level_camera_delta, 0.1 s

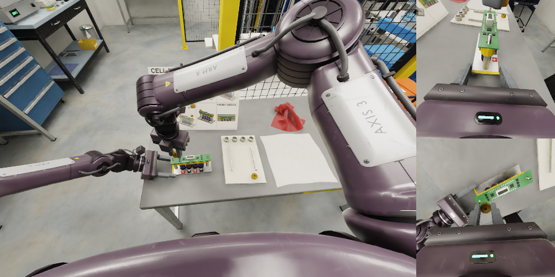R -119 489 301, 0 100 0, 96 0 -28, 23. L -150 607 302, 89 45 9, 11 0 -99, 64. Base. Head -6 53. Camera 623, 0 80 60, 100 0 0

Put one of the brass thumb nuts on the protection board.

R486504502500490500477 L499500500500500500490 B500500500
